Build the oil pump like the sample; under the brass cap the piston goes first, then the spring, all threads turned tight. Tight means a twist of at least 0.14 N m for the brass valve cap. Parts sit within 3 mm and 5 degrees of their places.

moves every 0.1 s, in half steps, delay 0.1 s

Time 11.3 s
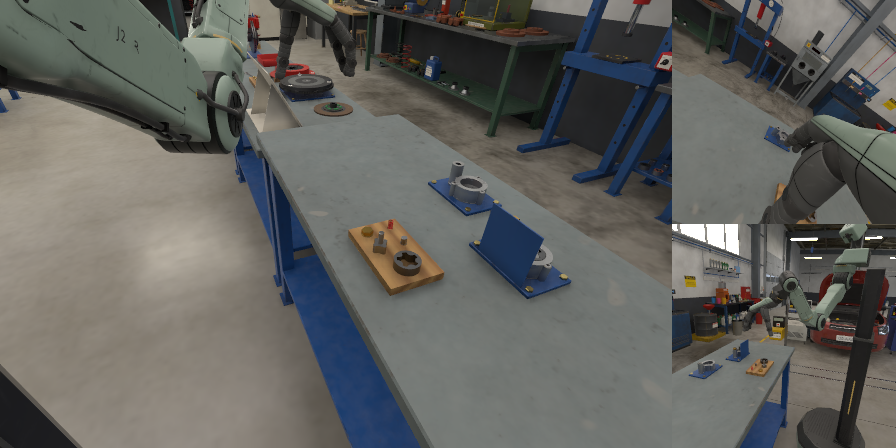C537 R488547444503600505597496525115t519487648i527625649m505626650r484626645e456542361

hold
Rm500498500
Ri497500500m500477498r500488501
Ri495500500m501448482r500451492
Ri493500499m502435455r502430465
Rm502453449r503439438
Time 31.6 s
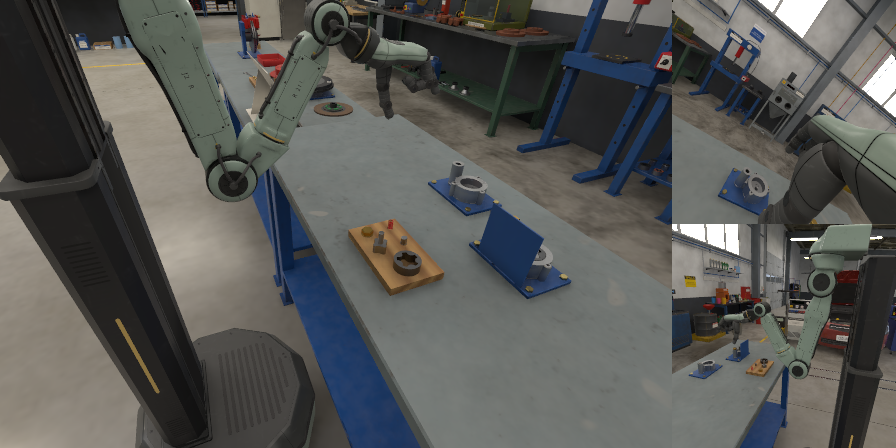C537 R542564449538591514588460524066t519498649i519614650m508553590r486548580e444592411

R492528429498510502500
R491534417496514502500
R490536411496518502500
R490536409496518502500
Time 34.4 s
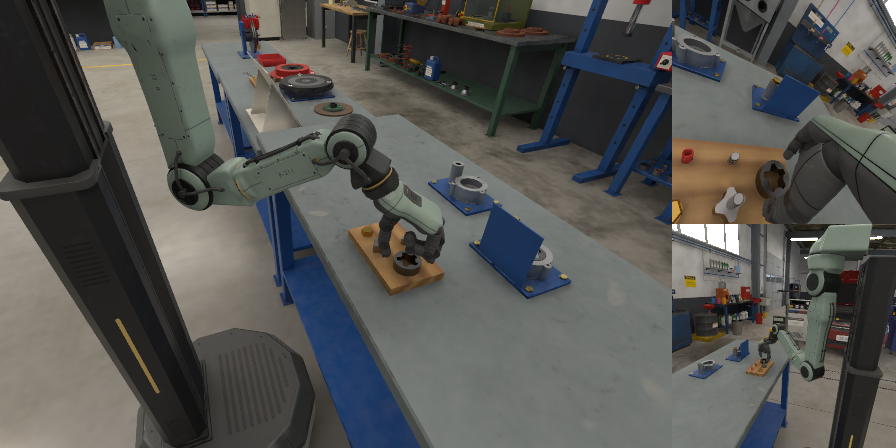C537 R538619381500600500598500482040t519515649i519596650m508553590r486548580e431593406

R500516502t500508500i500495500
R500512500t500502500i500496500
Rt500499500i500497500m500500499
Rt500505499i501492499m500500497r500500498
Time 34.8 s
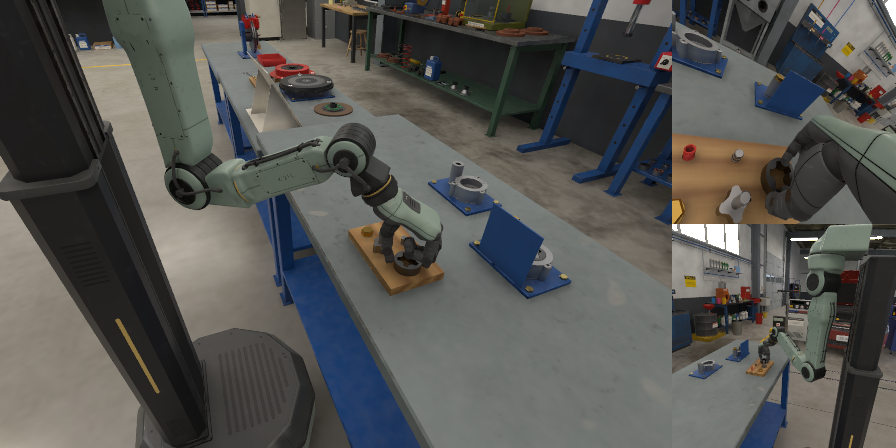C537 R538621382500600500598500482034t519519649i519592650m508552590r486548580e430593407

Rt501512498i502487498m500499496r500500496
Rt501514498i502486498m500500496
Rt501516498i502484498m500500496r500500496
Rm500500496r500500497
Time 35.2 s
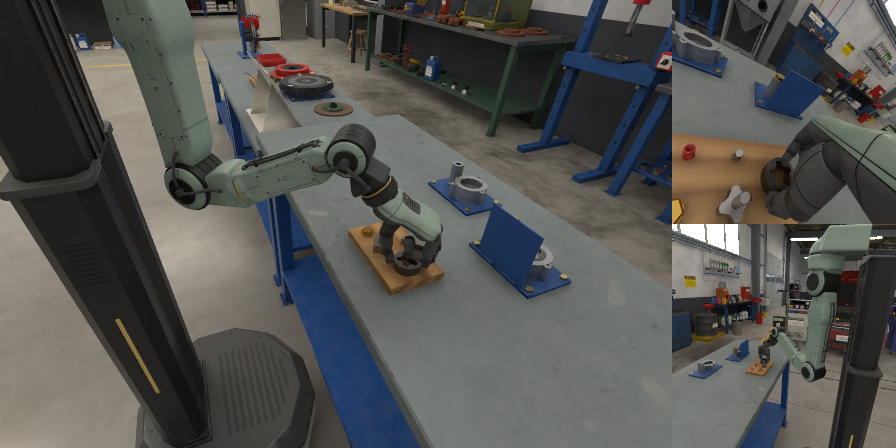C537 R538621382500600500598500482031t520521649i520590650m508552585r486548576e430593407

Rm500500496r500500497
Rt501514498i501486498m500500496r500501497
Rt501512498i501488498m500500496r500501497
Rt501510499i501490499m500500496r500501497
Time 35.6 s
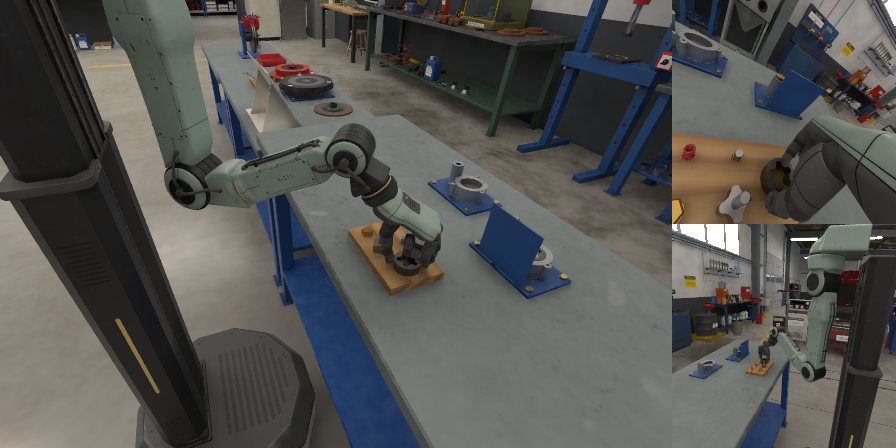C537 R538621382500600500598500482032t519520649i519590650m508552580r486549572e430593407

Rt501508499i501491499r500501497
Ri501492499m500501498r500501497
Rt500507499i501493499r500501498
Rm500501499r500501499
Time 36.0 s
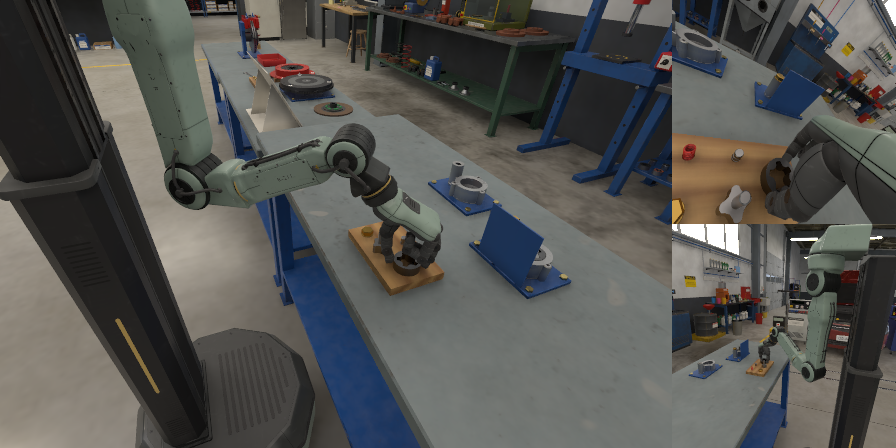C537 R538621382500600500598500482033t520520649i519590650m508553577r486551568e430593407

R500498500m500501500
R500482500t500509499i501492499
R502462502t501511499i501490499
R509442515499494492500
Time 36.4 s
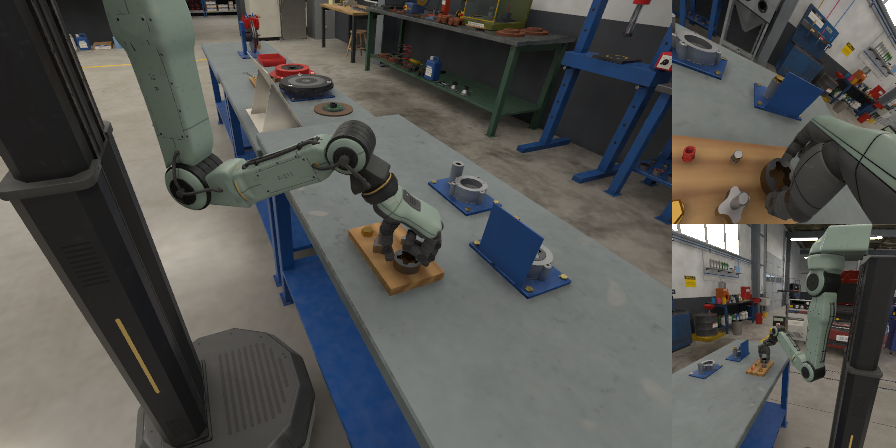C537 R538617382500600500598500482033t519520649i519590650m508554576r486551568e431593406

R520430529497488484500m500500499
R531436550495484478500t500509499
R540452565496480474500t500508499i501492499
R544470571496478472500t500507499i501493499
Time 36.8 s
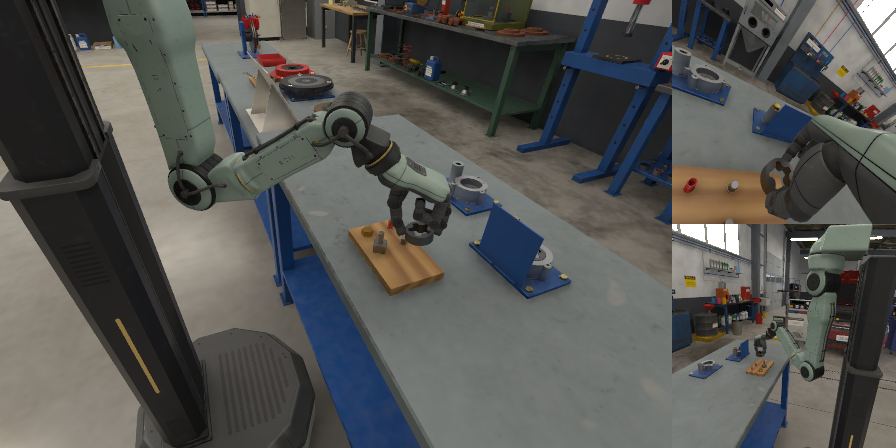C537 R545604392516599497599484494033t519520649i519590650m508554576r486551568e432593406

R546482571498478470500t501506499m500500501
R548490571498476472500i501494499m500500502r500500501
R550492573498474474500
R555496578499472482500t500510499i501493499
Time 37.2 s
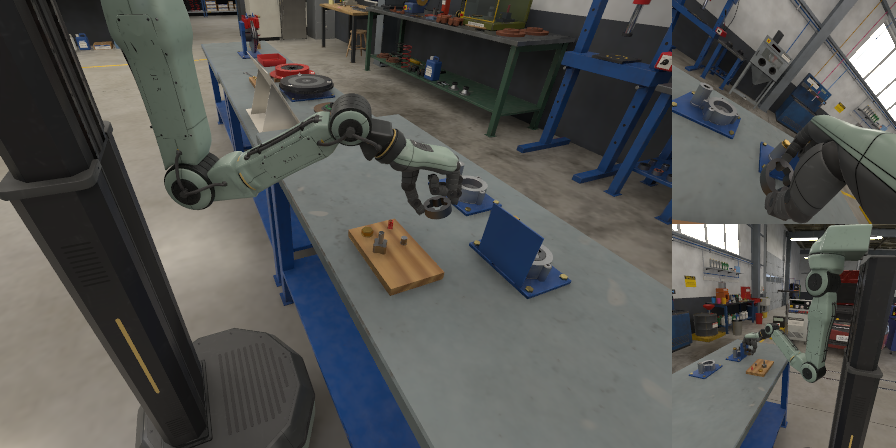C537 R557601408536593499592464513034t520519649i520590650m508554577r486551568e430593407

R559498582499470492500t500512499i501490499m500500499
R563498584496470502500t500513498i501489498r500500499
R563500582495470510500
R561500578495474518500t501510499i501490498
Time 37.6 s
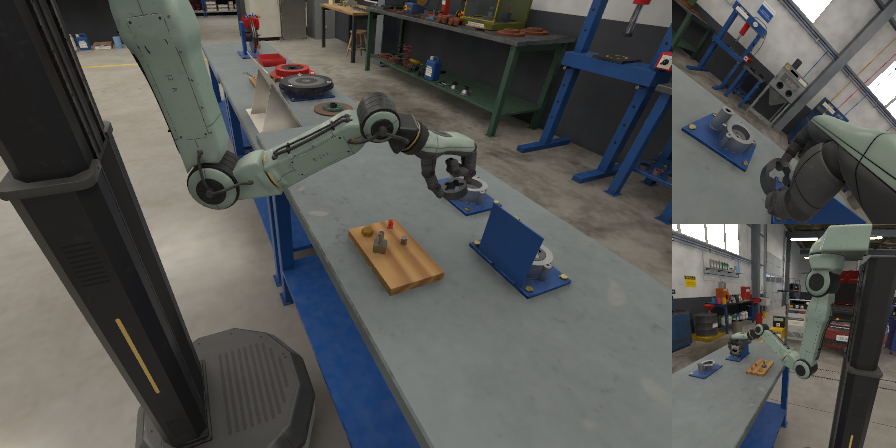C537 R570601426535594504587466534033t519520649i519589650m508554576r486551568e446591407

R559500574493476524500
R558502572492478528500
R556506570494480530500t501513499i501490499
R554510570494482528500t501514498i502489498
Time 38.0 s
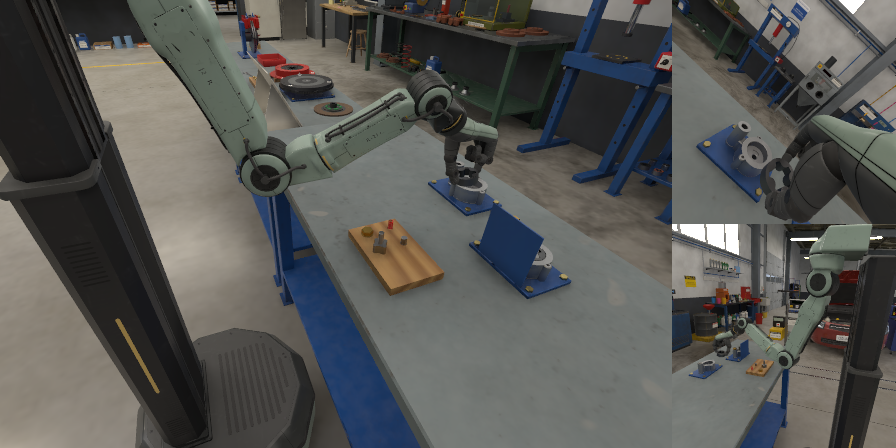C537 R582603442515599503585486550033t520520649i519589650m508554576r486551568e472584412

R552514567495484524500m500500499
R545522557495488518500t500511498i501489498
R533530542497492510500
R517534523t501512498i501488498
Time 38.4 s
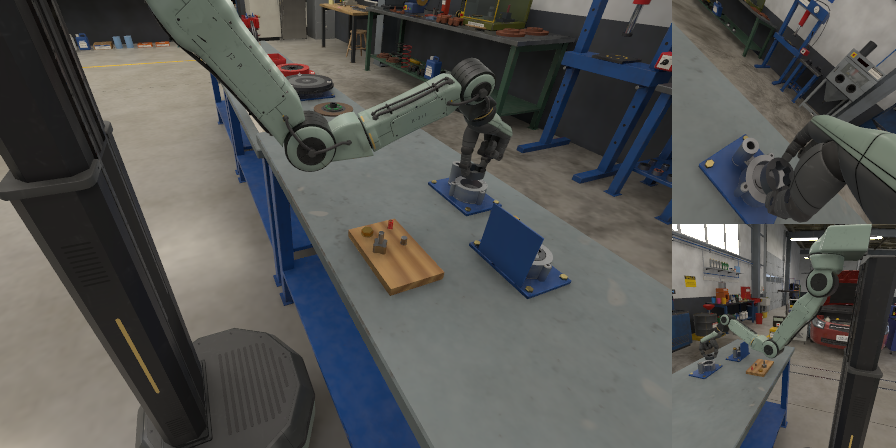C537 R591607454500600500581500558032t520520649i520590650m508554575r486551568e487575417

R505530508t501513498i502487498
R500520498
hold
hold
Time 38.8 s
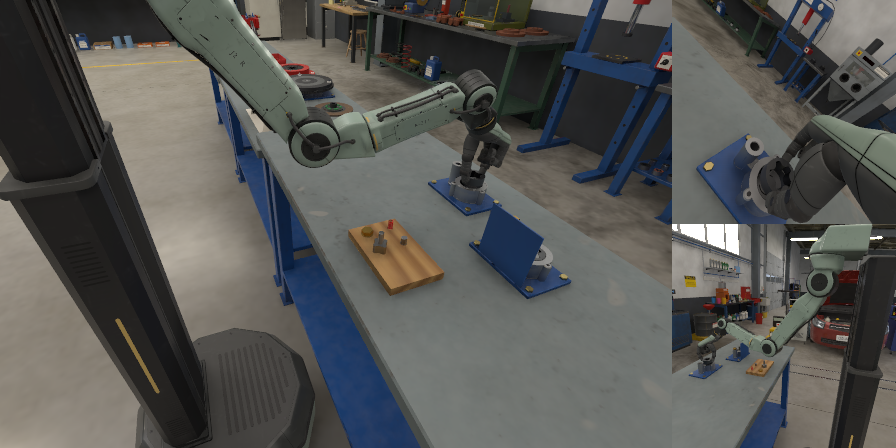C537 R592612456500600500581500559032t520521648i520590650m508554575r486551568e488574418

hold
R498498500
R496500500500502500500
R496504500
R498504500500502500500
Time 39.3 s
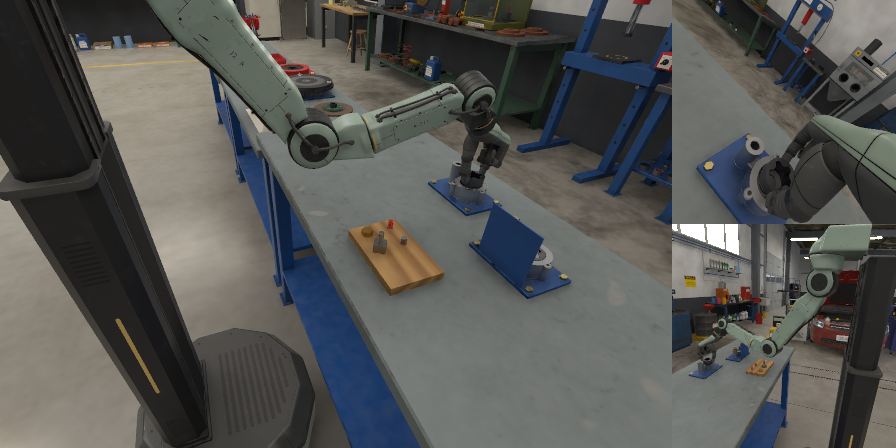C537 R592613456500600500581500558032t520521648i520590650m508554575r486551568e488574418

R500504500
R500506500
R500506500
R500506500
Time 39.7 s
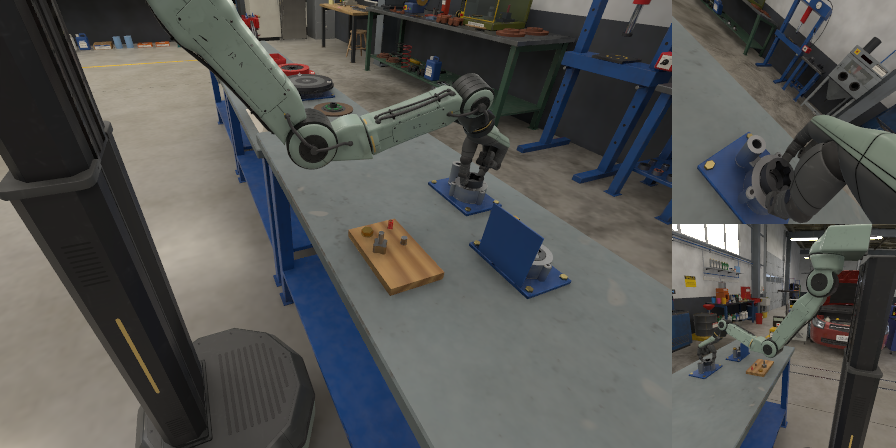C537 R592614456500600500582500558032t520521648i520590650m508554575r486551568e487574418

R500504500
R500502500
hold
hold
Rt501508499i501493499
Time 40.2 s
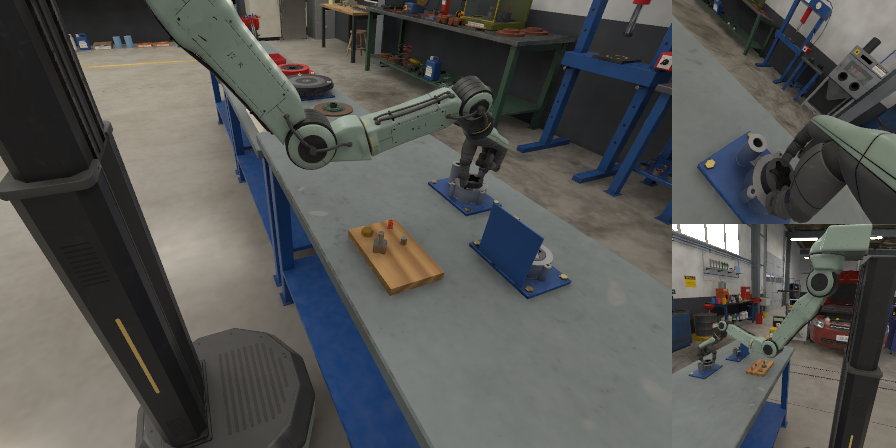C537 R592615456500600500582500558032t520520648i520590650m508554575r486551568e487575418

Rt500501500i500499500
Rt500499500i500501500
R500500500
R500498500t500499500i500501500
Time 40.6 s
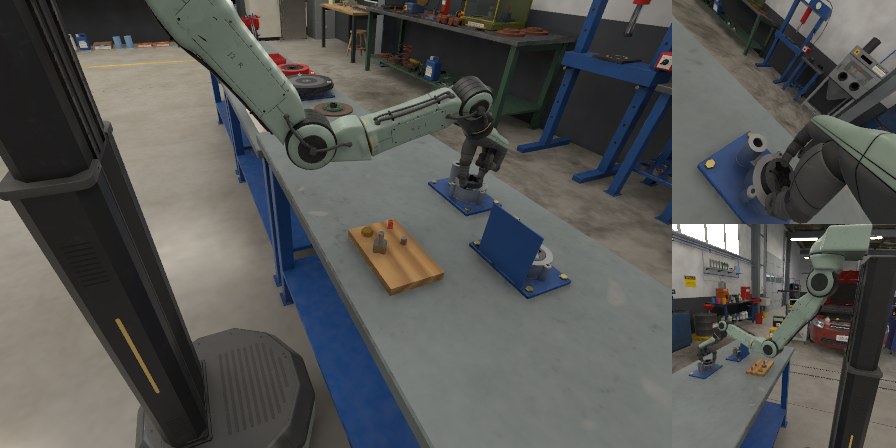C537 R592615456500600500582500558035t519518649i520591650m508554575r486551568e487575418

R500496500i500502500
R500490500t500496500i500506500m500499503r500499502
R500482500t500493500i500509500m500499507r500499506
R500476500t500494500m500500508r500497508
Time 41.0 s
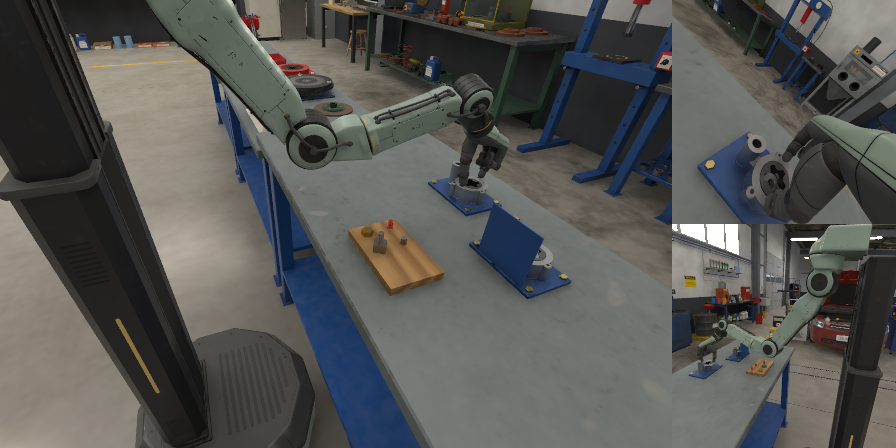C537 R592613456500600500582500558040t519515649i520596650m508553578r486550570e487574418

R500476500m500500507r500498508
R500480500t500499500m500500507r500499506
R500484500
Rm500500504r500500502
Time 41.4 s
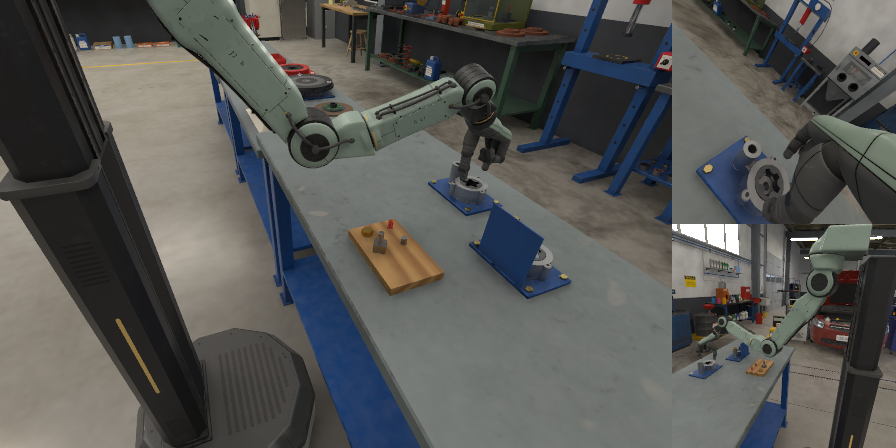C537 R592608456500600500582500558046t519512649i520600650m508553588r486548579e488574418

hold
R500500500
hold
R500496500t500503500i500498500
R498482500t500506500i500495500
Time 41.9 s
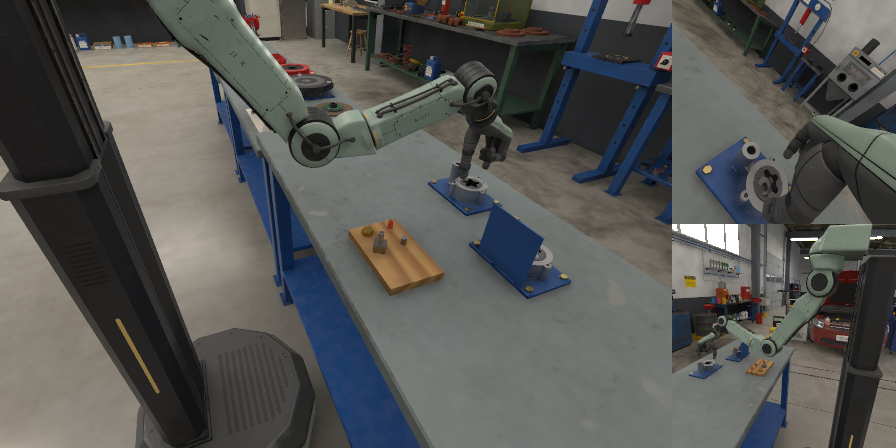C537 R592608456500600500582500558045t519512649i520600650m508553589r486548579e489574418

R492466494i500495500
R473460476502504494500t500502500i500498500
R452462459505510486500i500499500
R439470450507514480500t500501500i500498500
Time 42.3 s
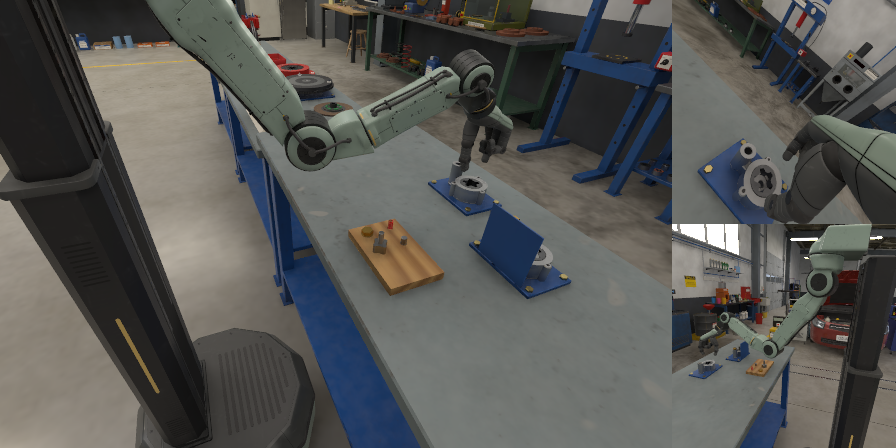C537 R587600451506600502584494555039t519517649i520596650m508553589r486548579e482578416

R435480446507518476500t500499500i500499500
R435490444508520474500t500501500i500499500
R433496444508522474500t500507500i500493500m500500498r500500499
R432498442509524477500t500502500i500499500m500499500r500500501
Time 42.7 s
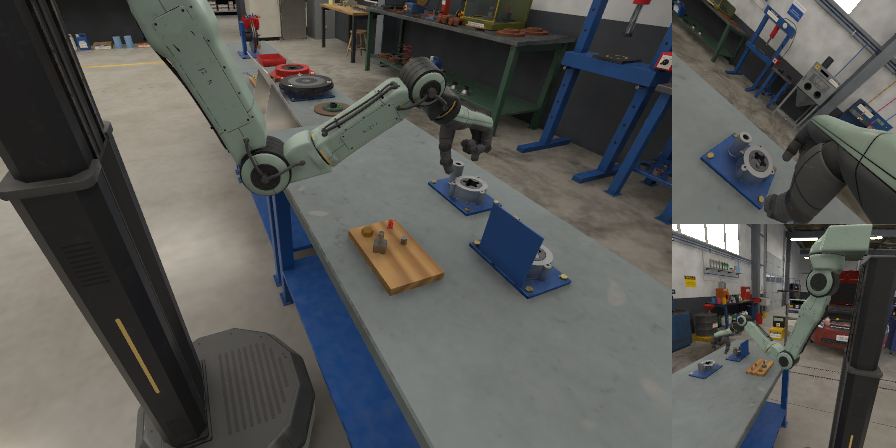C537 R573596439526597506588474541036t519518649i520593650m508553589r486548579e458589410

R428498439509526477500i500501500
R426500435509528483500m500500501r500500501
R422502433508530493500
R426502431506532504500t500499500
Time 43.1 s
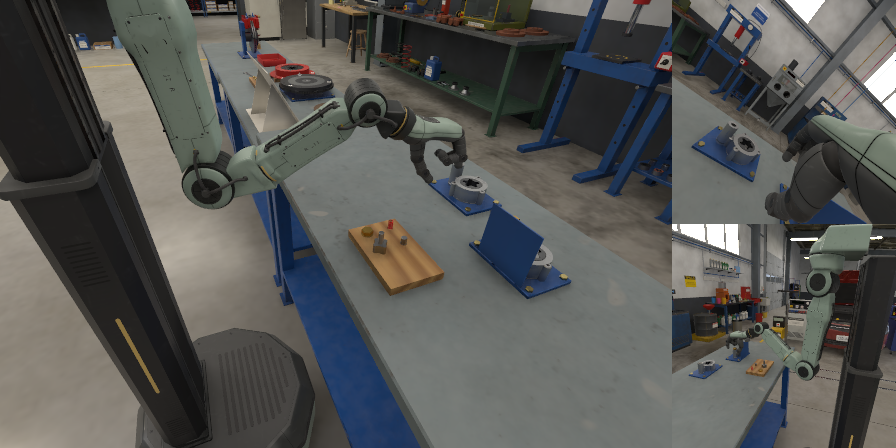C537 R557596425539592506590461520035t519519649i520594650m508552589r486548580e432593407

R432502436503530514500
R438504438503528522500
R440506440502526526500
R442506442500526530500
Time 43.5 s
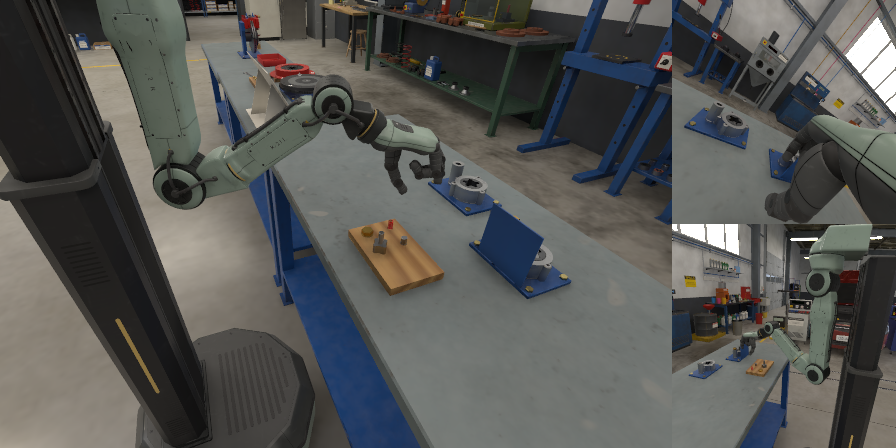C537 R544596413529596502596471501036t519518649i520594650m508553589r486548580e424593407

R440510442500524530500
R440516440500522530500
R440524440500520528500
R451534451499516520500
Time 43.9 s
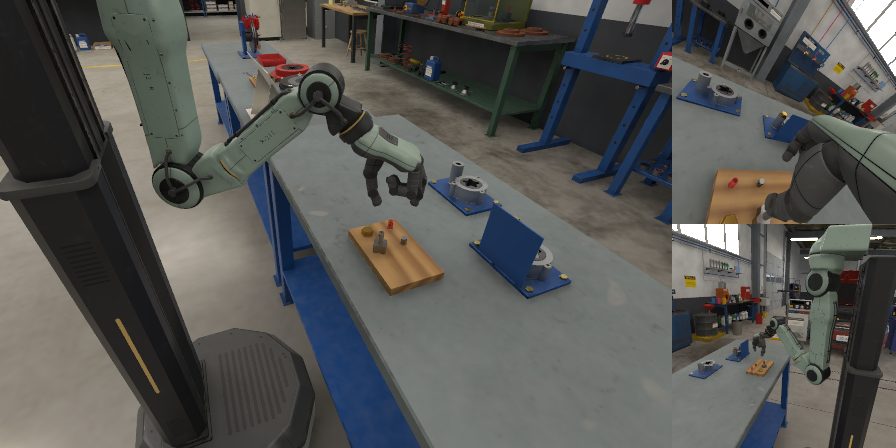C537 R528600398506600500598494482036t519518649i520594650m508553589r486548580e423592408

R464544464499510514500
R479542479
R490536493
R498524500
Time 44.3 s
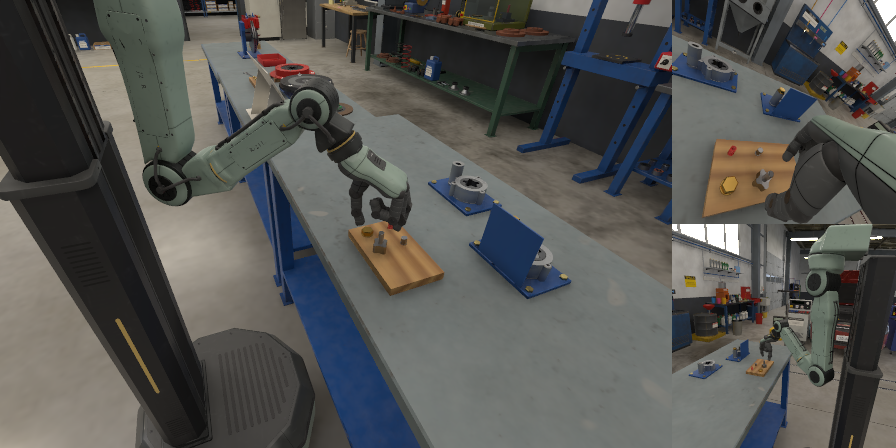C537 R523609393500600500597500478036t519518649i520594650m508553589r486548580e417592409

hold
hold
R504508500t500501500
R508518502t500504500i500496500
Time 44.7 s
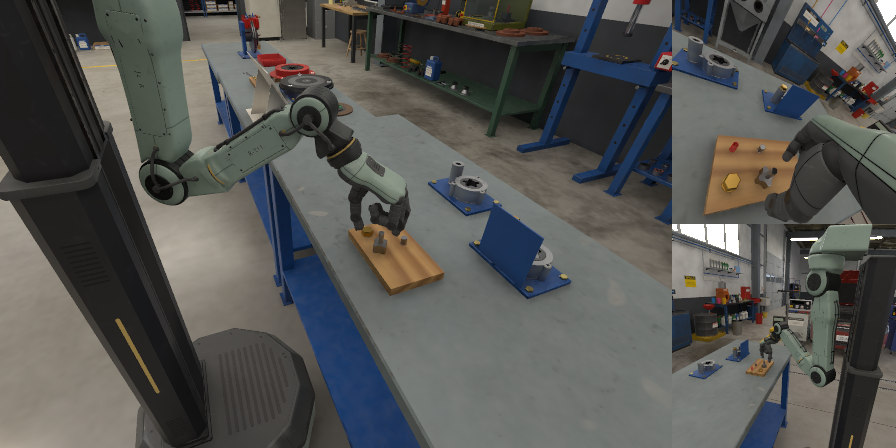C537 R523610393500600500597500478036t519518649i520594650m508553589r486548580e417592409

R512526505t500508500i500493500
R512530505t500510500i500490500
R508530504t500511500i500489500
R504526502t500510500i501489500
